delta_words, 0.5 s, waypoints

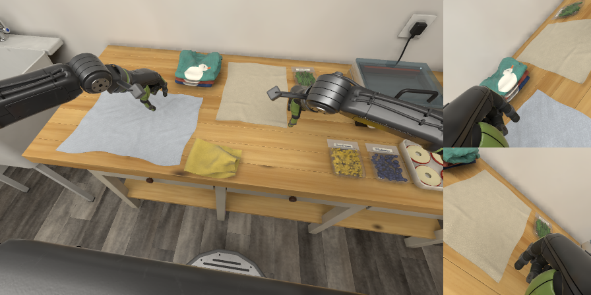R 211 475 432, 1 100 6, 11 -6 99, 30, tips 15 16 124, 15 77 126, 6 43 74, -10 40 66, -21 39 60. L -198 461 483, 9 99 12, -49 15 -86, 30, tips 15 -16 124, 15 -78 125, 6 -43 74, -10 -40 66, -21 -39 59. Base. Head 8 56. Camera 1427, 0 83 55, 100 0 0

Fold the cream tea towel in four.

R right 14 down 51 away 63 tipnear 2 cw 2 open 1t500500500i500501500m500500500r499500500l500500500 L right 167 down 56 away 53 tipnear 6 ccw 19 tipleft 3 close 1t500500500i500499500m500500499r500500499l500500500 B500500500 E499500
